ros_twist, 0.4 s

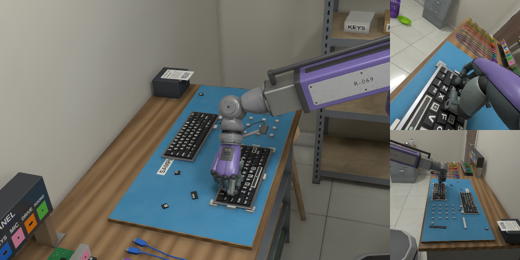R 563 24 29, -9 2 -100, 35 94 -1, 0, tips 18 32 104, 19 62 105, 7 32 74, -8 28 67, -17 31 59. Base. Camera 597 1015 872, 5 -84 -54, -100 -1 -8

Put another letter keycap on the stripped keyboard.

twist: {linear: {x: -0.001, y: 0.000, z: 0.034}, angular: {x: 0.00, y: 0.00, z: 0.00}}
gripper: {position: 0.011}
thumb: {thumb_x: -0.001, thumb_y: -0.007, thumb_z: 0.001}
index: {index_x: -0.004, index_y: 0.010, index_z: -0.001}
middle: {middle_x: -0.002, middle_y: 0.005, middle_z: 0.018}
ring: {ring_x: -0.002, ring_y: 0.006, ring_z: 0.017}
little: {little_x: -0.001, little_y: 0.000, little_z: 0.019}
cmd_vel: {linear: {x: 0.000, y: 0.000}, angular: {z: 0.000}}
